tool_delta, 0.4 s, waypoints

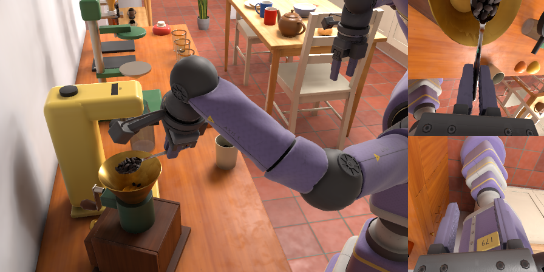R 344 406 830, 0 100 0, 90 0 43, 41. L -55 386 498, -24 91 34, -33 -41 85, 7. Camera 665, 0 59 81, 100 0 0

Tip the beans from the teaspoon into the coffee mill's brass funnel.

R500500500 L506503493478482479493
